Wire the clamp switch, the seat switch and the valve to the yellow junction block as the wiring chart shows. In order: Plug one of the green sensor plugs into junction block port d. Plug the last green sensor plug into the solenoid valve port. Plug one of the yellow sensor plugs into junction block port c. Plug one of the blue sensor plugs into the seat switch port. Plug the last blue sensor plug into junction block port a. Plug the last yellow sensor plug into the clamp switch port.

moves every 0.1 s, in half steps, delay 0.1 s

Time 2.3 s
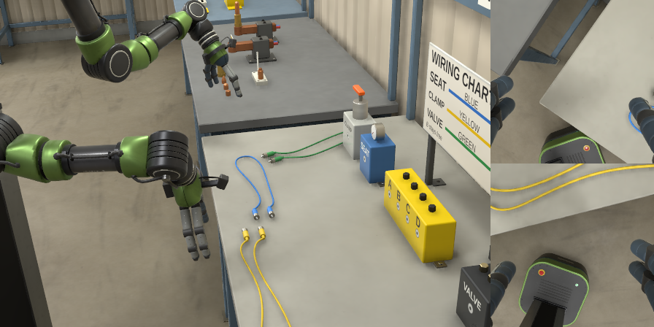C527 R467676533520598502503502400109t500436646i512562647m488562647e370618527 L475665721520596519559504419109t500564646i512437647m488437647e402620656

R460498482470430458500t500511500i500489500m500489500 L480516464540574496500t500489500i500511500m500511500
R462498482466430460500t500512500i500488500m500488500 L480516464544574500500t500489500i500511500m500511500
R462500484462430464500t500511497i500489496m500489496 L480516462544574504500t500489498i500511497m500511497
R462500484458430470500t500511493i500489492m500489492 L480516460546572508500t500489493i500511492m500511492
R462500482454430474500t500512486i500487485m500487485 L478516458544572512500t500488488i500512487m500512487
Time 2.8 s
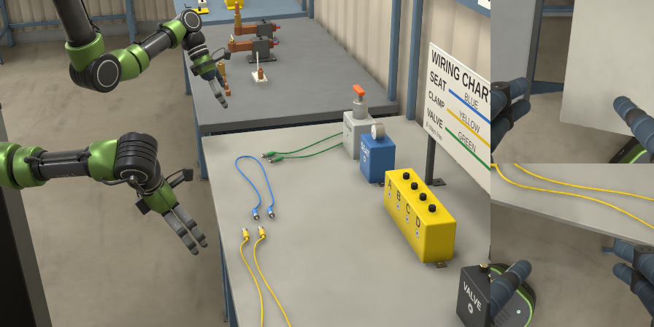C527 R460676529547588499547474415075t500453645i512545646m488545646e356622528 L472668715535588532512530405077t500548646i512454646m488454646e396623647

R462498482450430482500t500512486i500488487m500488487 L476514454544572516500t500488486i500512487m500512487
R460498482448430488500t500511491i500489492m500489492 L474512454542572520500t500489490i500511491m500511491
R460496482446430496500t500511496i500490497m500490497 L472512452540572524500t500489495i500511496m500511496
R460498482446432500500t500510499i500494499m500494499 L470510450538570528500t500490498i500509499m500509499
R460498480444432504500t500506499i500494499m500494499 L468510448538570530500t500494499
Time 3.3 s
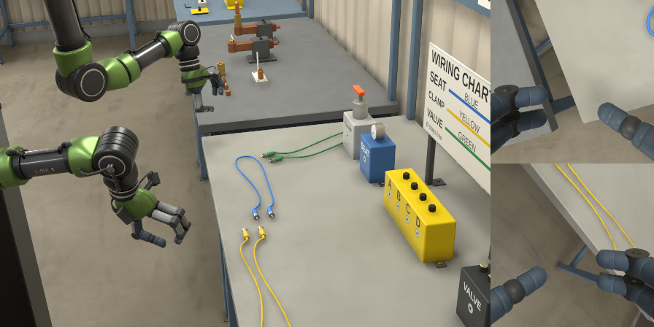C527 R453676525560580498574444462039t500471630i512527631m488527631e347624530 L468671706544581538461555426040t500530630i512472631m488472631e389624637

R462498480444432506500t500501500i500499500m500499500 L466510446536570530500t500499499i500501499m500501499
R462498480444432506500t500504498i500496499m500496499 L466508444536572530500t500495498i500503499m500503499
R462498482446432506500t500502500i500497500m500497500 L462506442536572530500t500497500i500502500m500502500
R460498482446432506500t500504498i500497499m500497499 L460506440536572530500t500496498i500503499m500503499
R460496482446432506500t500500501i500499501m500499501 L458506440536572530500t500493497i500506498m500506498
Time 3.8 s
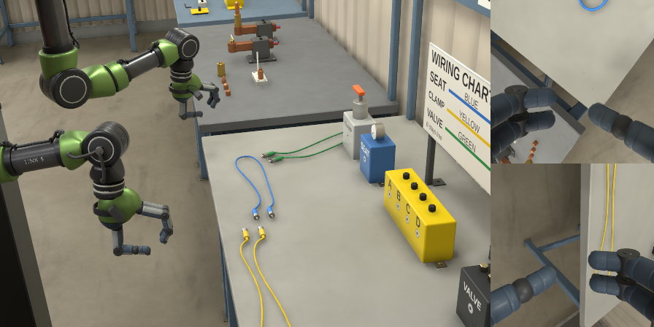C527 R445675521559581495579444524026t500478629i512521630m488521630e340625532 L462673694546581536422556472025t500521629i512479630m488479630e380625629

R460496480444432508500 L456504438536572530500t500500501i500501500m500501500
R462498482446430510500 L454504436536572528500t500502502
R462498482446430510500 L452504434534574528500
R462498482448430512500 L450502434534574528500
R462496480448430514500 L454502442530564524500
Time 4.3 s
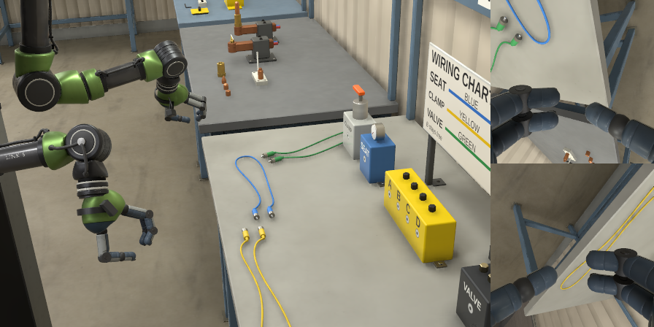C527 R438675517557582493555468577025t500478630i512520631m488520631e329625532 L453675681546582533412538530022t500520629i512481630m488481630e364622622

R464496482452434514500 L468500462520542516500
R474498488466452512500
L496500494
hold
R500500500
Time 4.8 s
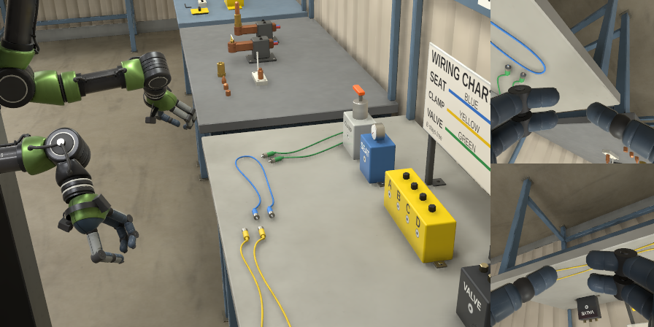C527 R431675514552585491520498598025t500478630i512520631m488520631e320624531 L447675673546583530422522559023t500521629i512481630m488481630e353619622

hold
hold
hold
hold
R496498500 L496498500
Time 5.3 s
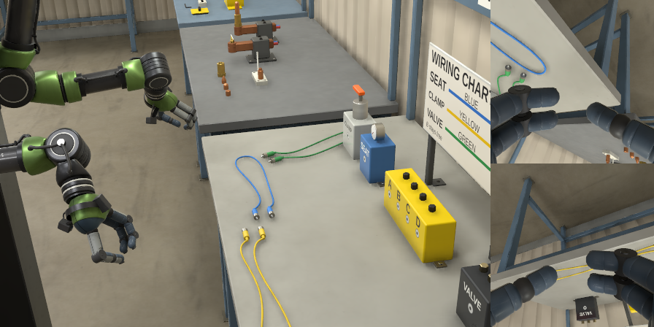C527 R431675514552585491520498598025t500478630i512520631m488520631e320624531 L447675673546583530422522558023t500521629i512481630m488481630e353619622

hold
hold
hold
hold
B505503505
B513507514
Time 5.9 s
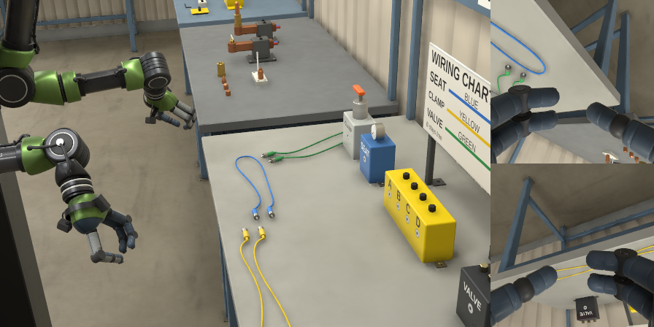C527 R431675514552585491520498598025t500478630i512520631m488520631e319623531 L447675673546583530422522558023t500521629i512481630m488481630e352619622

L502500502 B523513525
B532519535
B541524544
B547528551
B552532557
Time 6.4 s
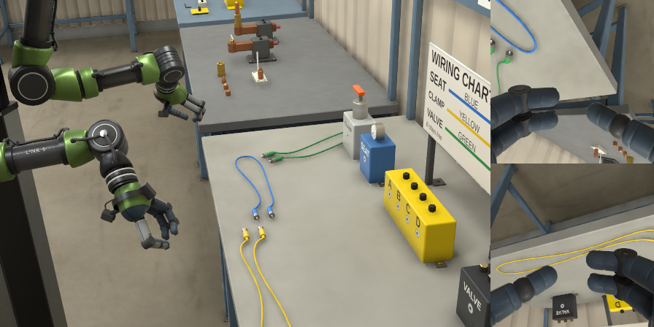C527 R456674526553585497509498600025t500478630i512520631m488520631e340623530 L454674687543583535416522549023t500521629i512481630m488481630e364619625

B556535562
B559537565
B560538567
B559537566
B557535564
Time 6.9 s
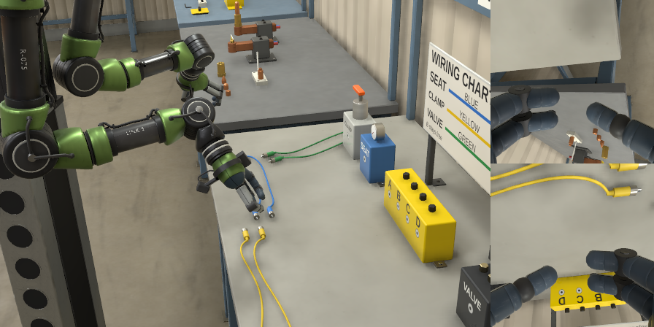C527 R503675560552585509486498599025t500478630i512520631m488520631e387623537 L464675715533583544407522529023t500521629i512481630m488481630e389619634

B554533559
R494498500500500498500 B549530554
B542526546
B535520538
B526515528
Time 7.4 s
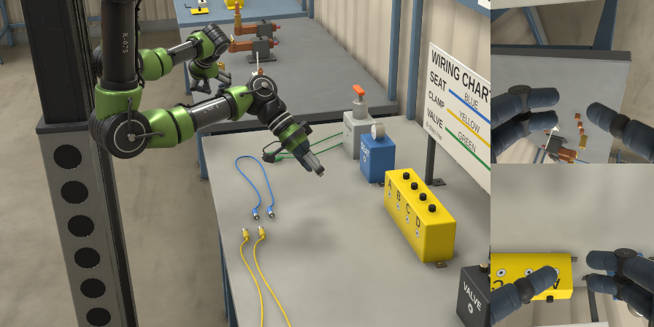C527 R535675597550585519467498594025t500478630i512520631m488520631e427623552 L467675742524584549403522510023t500521629i512481630m488481630e410619648

B517509518
B507504508
hold
hold
hold
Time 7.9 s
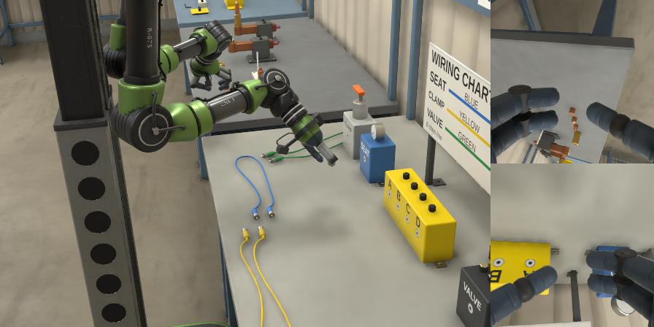C527 R541675606549584521463498593025t500478630i512520631m488520631e438623558 L466675747522583551403522505023t500521629i512481630m488481630e416619652

hold
hold
hold
hold
hold
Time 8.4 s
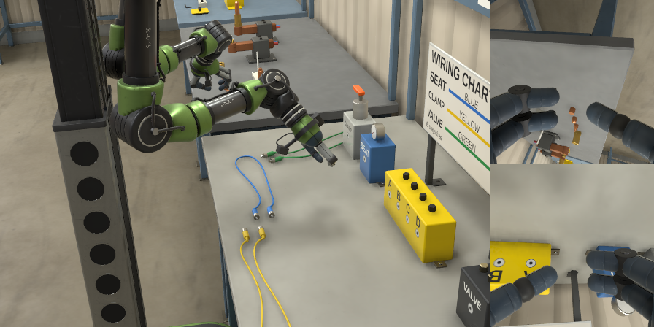C527 R541675606549584521463498593025t500478630i512520631m488520631e439623558 L467675748522583551403522505023t500521629i512481630m488481630e416619652

hold
R492502512510514506500
R486506526520530512500
R480510542530546520500
R474514552536556524500
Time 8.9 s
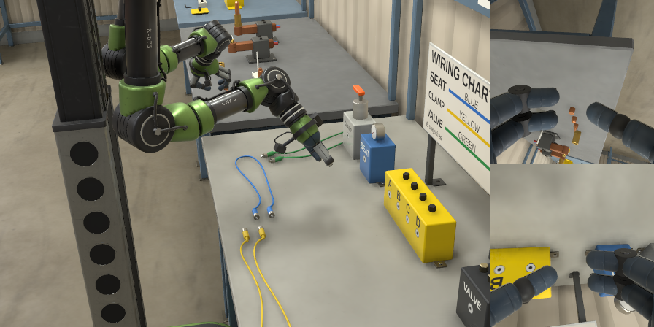C527 R540675608548585522472491596025t500478630i512520631m488520631e440624559 L466675747522583551403522506023t500521629i512481630m488481630e416619652

R470514556540564528500
R468514558540566530500
R468512558540568532500
R470512560540568532500
R470512560540568532500
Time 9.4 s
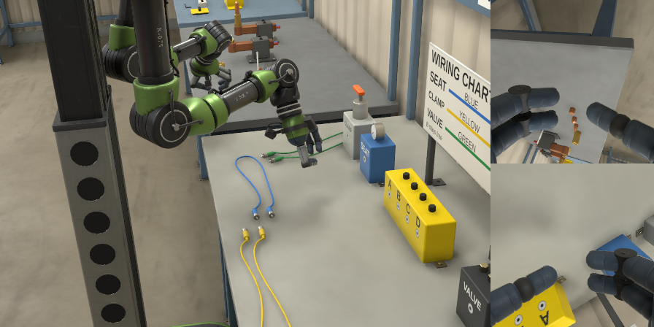C527 R534678620543587526520463591025t500478630i512520631m488520631e448625564 L466675747522583551403522505023t500521629i512481630m488481630e416619652

R470512560540568532500
R468510558540568532500
R468510558538568532500
R468508558538568532500
R468508558538570532500
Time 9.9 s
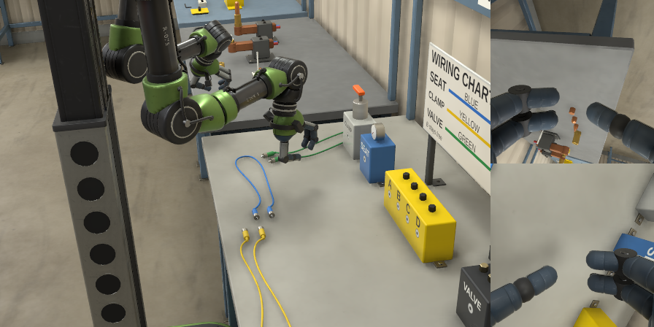C527 R527681632537588530567452556025t500478630i512520631m488520631e453625569 L466675747522583551403522505023t500521629i512481630m488481630e416619652

R470506558538570532500
R470504558536570534500
R470504560536570534500
R468504560536570536500
R468508560534570536500
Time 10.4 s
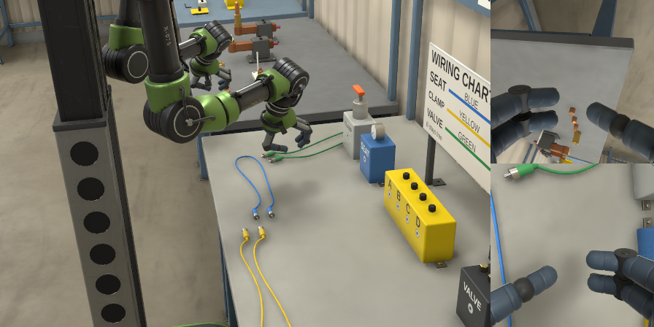C527 R521682645533588534593463504025t500478630i512520631m488520631e454625570 L466675747522583551403522505023t500521629i512481630m488481630e416619652

R468512558534570538500
R468516558532570538500
R468520558532570538500
R470524558530570536500
R470526556528568536500
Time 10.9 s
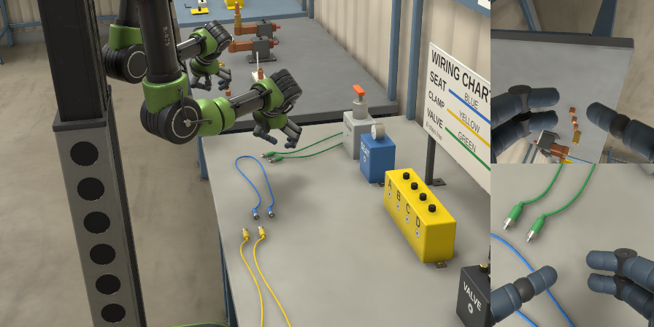C527 R515685658528588538588493452025t500478630i512520631m488520631e453625569 L466675747522583551403522505023t500521629i512481630m488481630e416619652

R474526550524562532500
R476526544522554530500
R482522534518544524500
R484516528514534518500
R490510516508522512500
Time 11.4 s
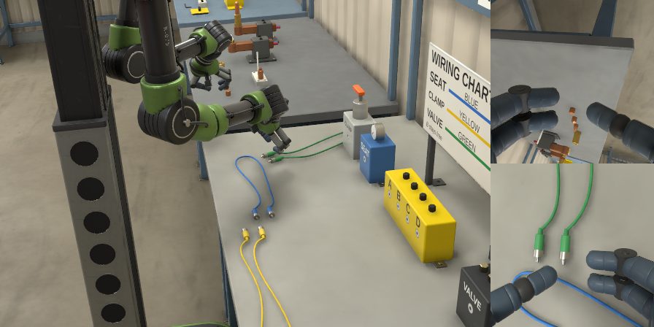C527 R510691668524588541560520423025t500478630i512520631m488520631e452625568 L466675747522583551403522505023t500521629i512481630m488481630e416619652

hold
hold
hold
hold
R502506506492500504500
R506512512482500510500
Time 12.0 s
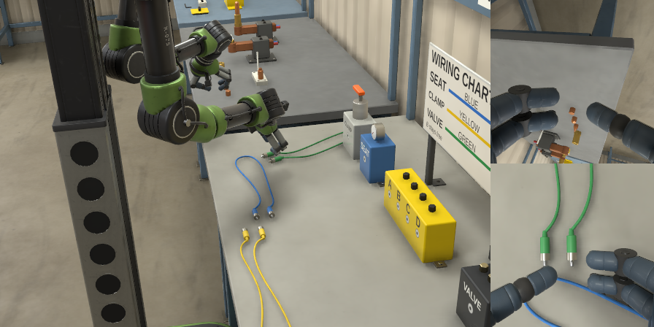C527 R509692669524588542554524419025t500478630i512520631m488520631e452625568 L466675747522583551403522505023t500521629i512481630m488481630e416619652

R510520522472500516500
R512524526466500520500
R514526526464502520500
R514528524464502520500
R512530520466502518500
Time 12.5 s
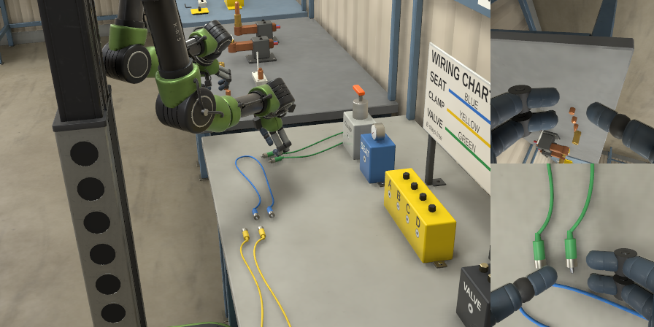C527 R511697673513597522551513415025t500478630i512520631m488520631e460624579 L466675747522583551403522505023t500521629i512481630m488481630e416619652

R508532518470500518500
R504536512476500514500
R502538508480500512500
R500536502486500508500
R500528500
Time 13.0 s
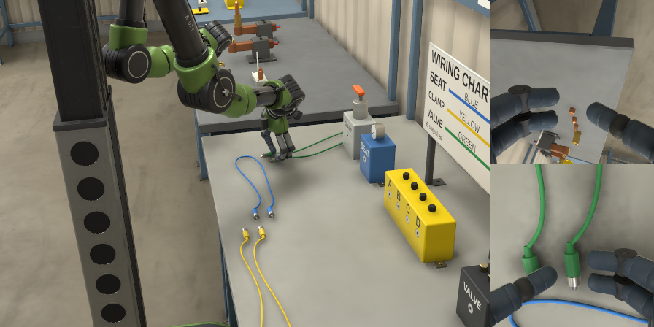C527 R512704676502600503550502414025t500478630i512520631m488520631e471619593 L467675748522583551403522505023t500521629i512481630m488481630e416619652

R498518498496500502500
hold
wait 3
R500502498
R500504498
R500508498
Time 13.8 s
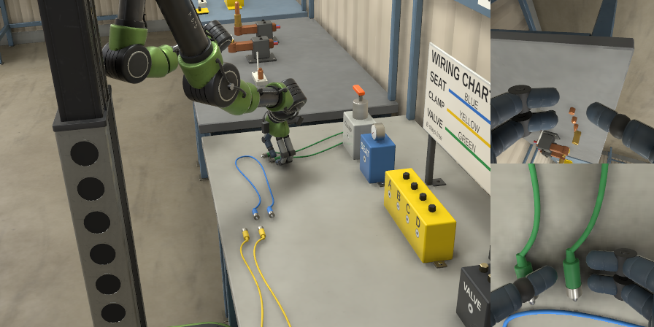C527 R512708676500600500550500413025t500478630i512520631m488520631e474617598 L466675748522583551403522505023t500521629i512481630m488481630e416619652

R498498498
hold
Rt500500501
hold
hold
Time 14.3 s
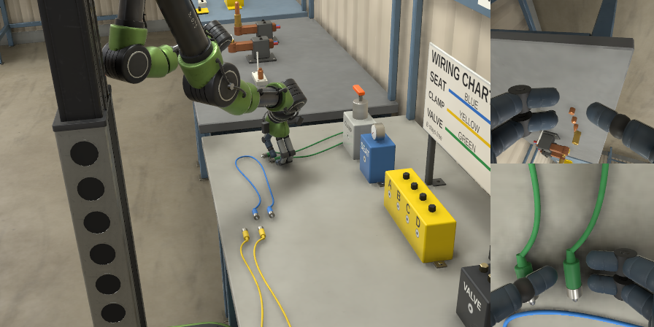C527 R512708676500600500550500413024t500479630i512520631m488520631e474617598 L466675748522583551403522505023t500521629i512481630m488481630e416619652

hold
R498500498
R498502498t500505500i500495500m500495500
hold
Rt500505500i500494500m500494500
Rt500505500i500494500m500494500
Rt500505500i500494500m500494500
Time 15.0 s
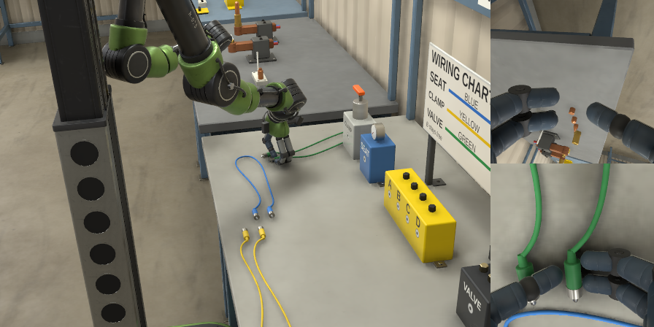C527 R512708677500600501550500413014t500484630i512515631m488515631e474617598 L466675748522583551403522505023t500521629i512481630m488481630e416619652

Rt500505500i500494500m500494500
Rt500503498i500497498m500497498
R500502496498502500500t500509494i500493495m500494495
Rt500514489i500489492m500490492
Rt500515489m500489493
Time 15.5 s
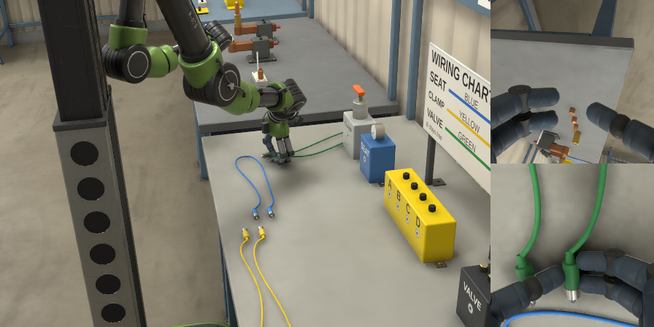C527 R512708676500600500550500413008t500486629i512512631m488512630e474617598 L466675748522583551403522505023t500521629i512481630m488481630e416619652

R498498498500500500500i500488493m500489494
Rt500514492
Rt500512494i500489494m500490495
Rt500509496i500491495m500492496
hold
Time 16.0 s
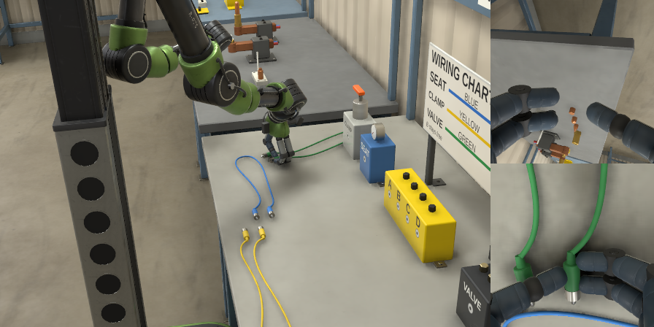C527 R512708676500600500550500413007t500487628i512512630m488511630e474617598 L466675748522583551403522505023t500521629i512481630m488481630e416619652

hold
R502476492502498498500
R506456480508492494500
R516440444518480484500
R528438406528468474500
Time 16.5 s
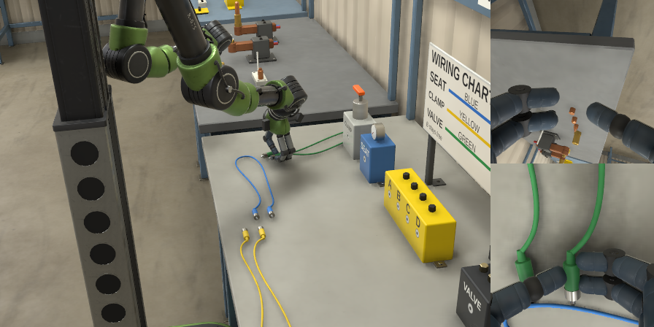C527 R513704675502600502552501414007t500487628i512512630m488511630e473618596 L467675748522584550403522505023t500521629i512481630m488481630e416619652

R540442372530452462500t500512493i500489494m500490495
R546448354526440454500t500513492i500488493m500489494
R548456352514432450500t500514492
R548462354502428450500
R550468358488426450500i500487493
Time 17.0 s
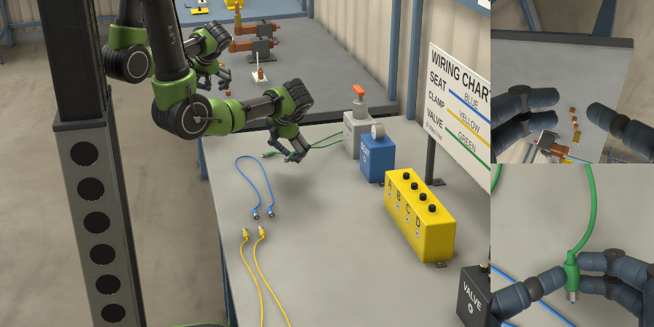C527 R523693649524594524579495439007t500488628i512512630m488511630e458624573 L466675747522583551403522506023t500521629i512481630m488481630e416619652

R550474360478426452500
R550480360468428456500
R550486360460430462500
R550490360452430466500
R552494360448430470500
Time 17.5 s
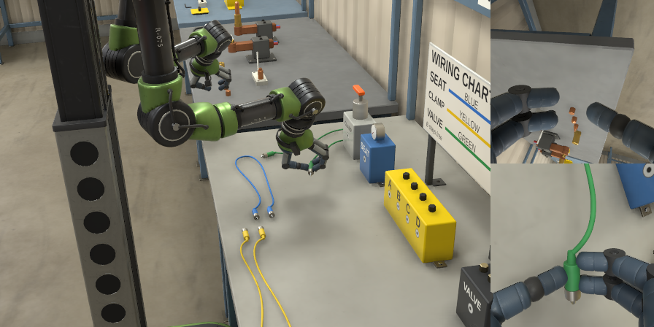C527 R534688621540588526592462489007t500488628i512512631m488511630e450625567 L466675747522583551403522506023t500521629i512481630m488481630e416619652

R550496362444432474500
R550498362442432478500
R550500362440432482500
R552502362438432486500
R552504364438434492500
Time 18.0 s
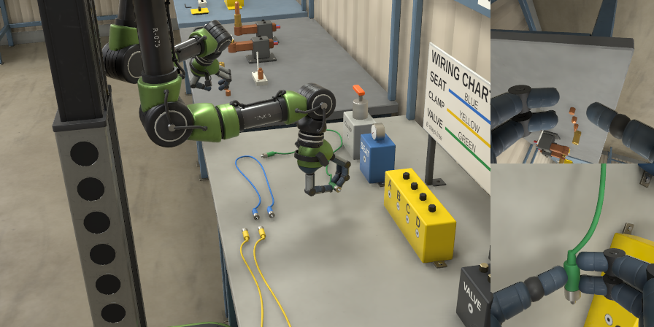C527 R545688592545588514574454548007t500488628i512512631m488511630e450625567 L466675747522583551403522506023t500521629i512481630m488481630e416619652

R552506366436434500500
R550508370436436510500
R550510374436436520500
R552512382440438528500
R552516392442440536500
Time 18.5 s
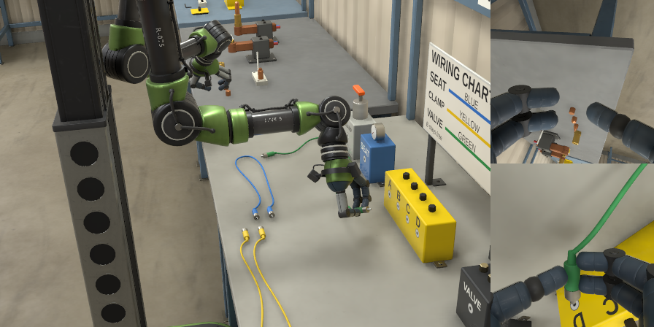C527 R555689565539592496542487590007t500488628i512512631m488511630e456625568 L466675747522583551403522506023t500521629i512481630m488481630e416619652

R554518412446442542500
R554520434452446546500t500512493i500487492m500488494
R552520462462454546500
R546518484470464542500
R538514498478472536500
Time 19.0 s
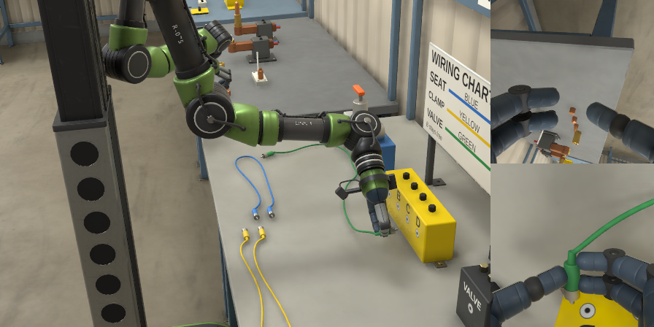C527 R566694549516595475502525597007t500488628i512512630m488511630e473622570 L467675747522583551403522506023t500521629i512481630m488481630e416619652

R528512502484480528500
R518506502t500511494m500490494
R508502502496494508500t500508496i500490494m500492495
hold
hold
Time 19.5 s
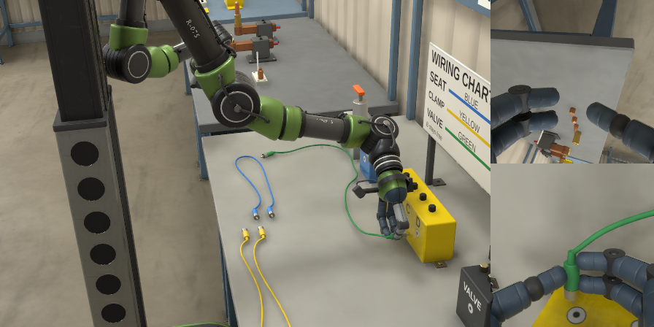C527 R571696549504594467487533593007t500487628i512512630m488511630e486618573 L467675747522583551403522506023t500521629i512481630m488481630e416619652

hold
hold
R504500500500496502500
R508500500500492506500
R516500500498490508500
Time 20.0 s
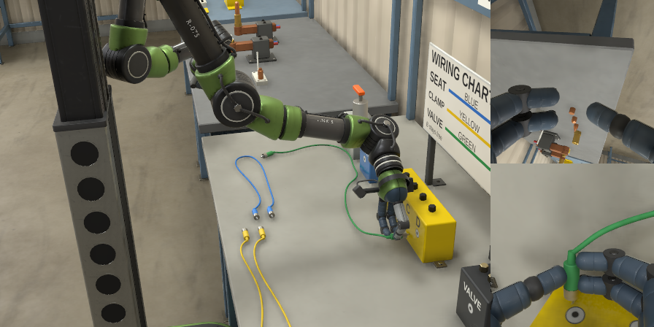C527 R571696550504594467485533593007t500487629i512512630m488511630e487618573 L466675747522583551403522505023t500521629i512481630m488481630e416619652

R520498502498492506500
R520498504500494504500
R518498504
R516498502
R516498502
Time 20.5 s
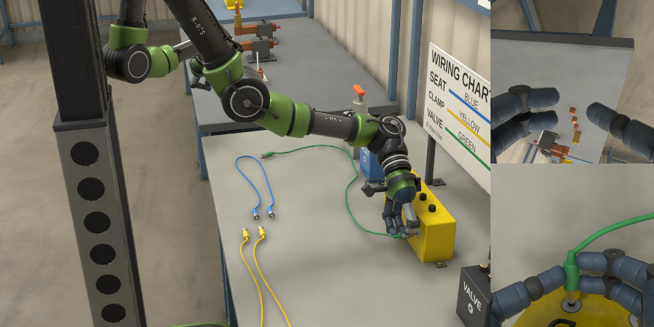C527 R575696550502594467479533592007t500487629i512512630m488511630e491616573 L467675747522583551403522506023t500521629i512481630m488481630e416619652

R518498502t500510494i500489493
R520496502t500512493i500488492m500490494
R520496502t500513492i500487492m500489494
R522496504
hold
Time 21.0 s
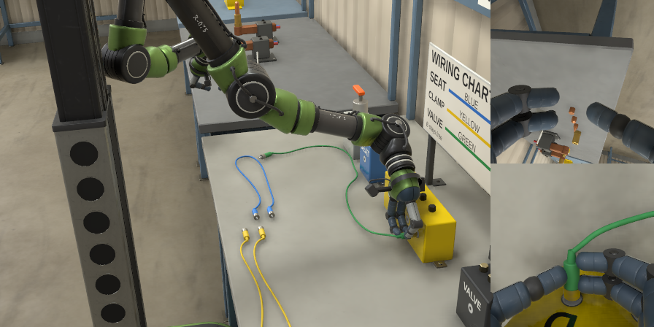C527 R577696550501594467479532592007t500487628i512512630m488511630e495614574 L466675747522583551403522506023t500521629i512481630m488481630e416619652

hold
hold
hold
hold
R506498500
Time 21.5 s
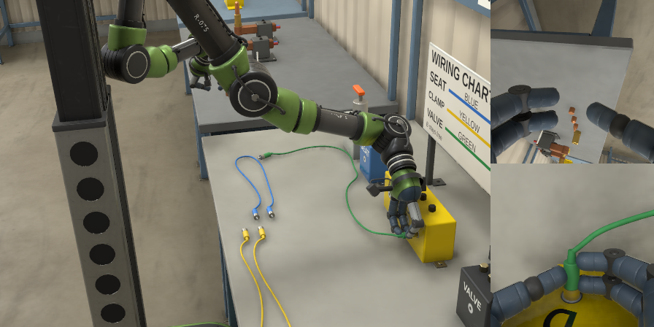C527 R578696550501594467480532592007t500487628i512512630m488511630e496613574 L466675747522583551403522506023t500521629i512481630m488481630e416619652

R498498500
R492500498
R490500498
R490500498
hold
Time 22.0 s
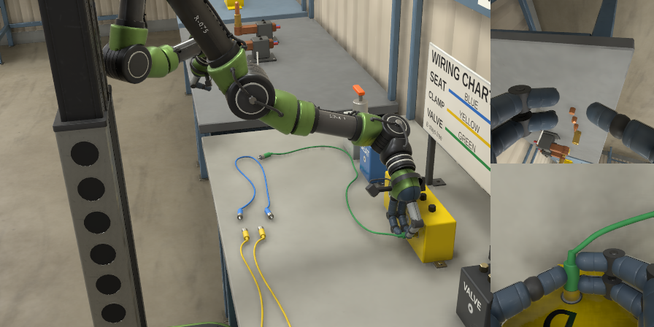C527 R577696550502594467479532592007t500487628i512512630m488511630e494614574 L467675747522583551403522505023t500521629i512481630m488481630e416619652

hold
hold
hold
hold
R494500500t500511494i500489493m500491495
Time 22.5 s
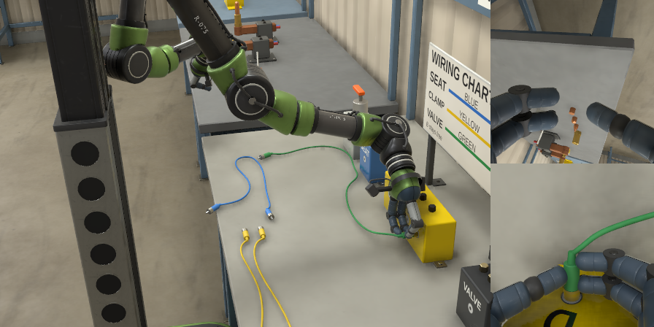C527 R577696550502594467479532592006t500487628i512511630m488511630e494615574 L467675747522583551403522505023t500521629i512481630m488481630e416619652

R496500500t500505497i500495497m500496498
Rt500499500i500501500m500501500
R496498500t500498500i500502500m500502500
Rt500497500i500503500m500503500
R496496500t500496500i500504500m500504500
R490480504500500498500t500493500i500506500m500507500
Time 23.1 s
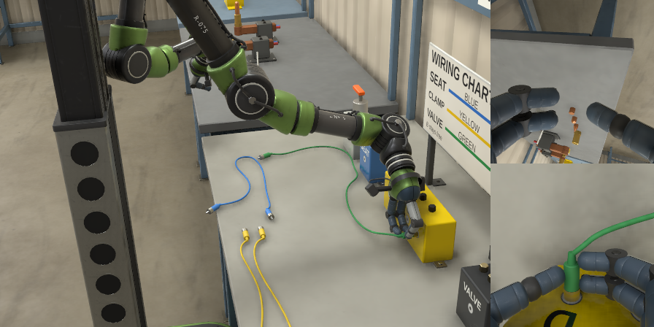C527 R577696550502594467479532592011t500485629i512514630m488513630e494614574 L466675747522583551403522506023t500521629i512481630m488481630e416619652

R478462508502500494500t500495500
R454450504508498482500t500497501
R430450496516498470500
R412456502524506458500i500501500
R406464526534522450500
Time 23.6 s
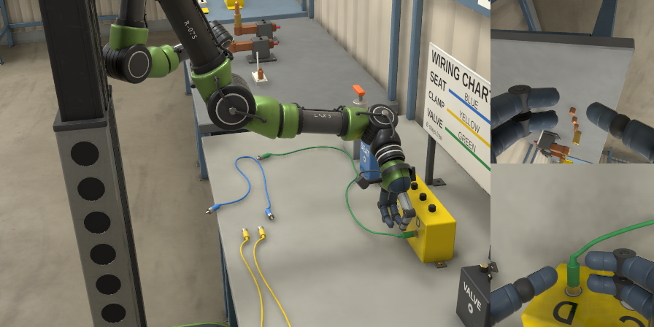C527 R572690551509595471481530593024t500479629i512519630m488520630e480620572 L467675747522583551403522506023t500521629i512481630m488481630e416619652

R414472558540538450500
R424482584546550456500
R436488598550558464500
R442492608554562472500
R444494612556562480500
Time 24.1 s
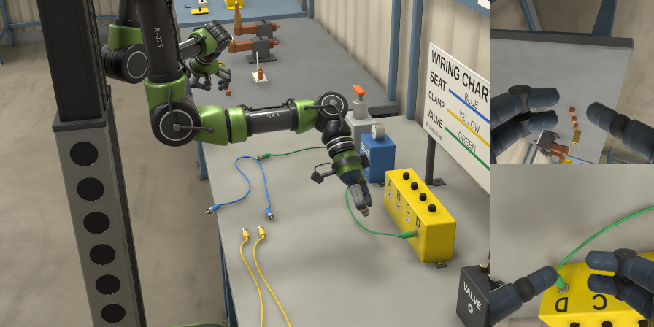C527 R555684563536593491512505599024t500479630i512520630m488520631e453625568 L466675747522583551403522505023t500521629i512481630m488481630e416619652

R444494614558564488500
R442496616558564494500
R442496618558564502500
R442498620556564508500
R444496622556564514500
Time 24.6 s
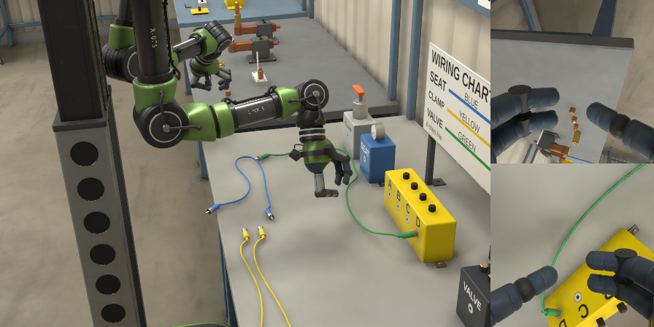C527 R544683587546588508553466578024t500479630i512520630m488520631e447625566 L466675747522583551403522505023t500521629i512481630m488481630e416619652

R442498622554564520500
R442498622554566524500
R442500622552566526500
R444500622552566528500
R444502622550564532500
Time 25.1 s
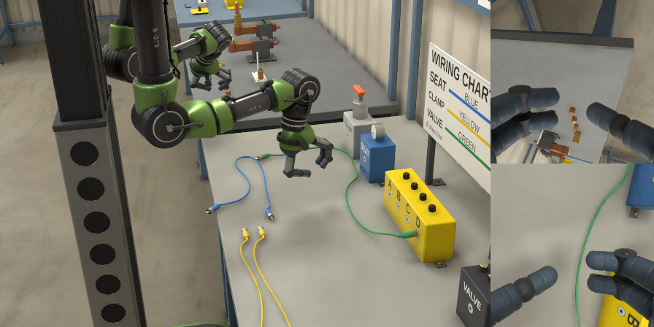C527 R533683612542588520584453529024t500479630i512520630m488520631e447625565 L466675747522583551403522505023t500521629i512481630m488481630e416619652

R444504622548564534500
R442506622546564536500
R442510622544566538500
R442514624542566540500
R442518624540568542500
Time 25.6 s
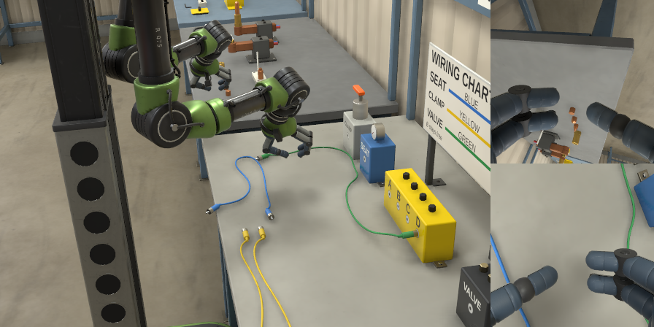C527 R521684637534589531593473474024t500479630i512520630m488520631e448625565 L466675747522583551403522505023t500521629i512481630m488481630e416619652

R444522624538566542500
R444526622536566542500
R448528614532562540500
R452526602528556538500
R460522586522548532500
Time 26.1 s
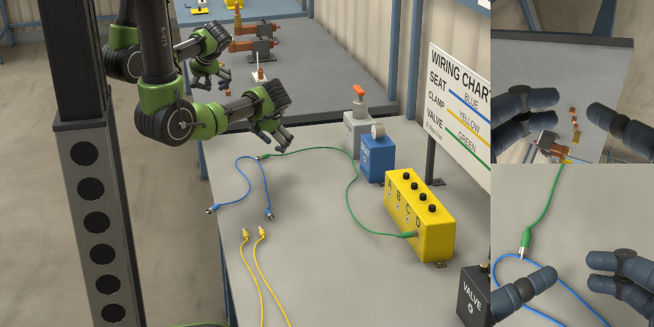C527 R509688663525588539572510431024t500479630i512520630m488520631e450625566 L466675747522583551403522505023t500521629i512481630m488481630e416619652

R466518570518538526500
R476514548512528518500
R486508526
R494502512504506504500
hold
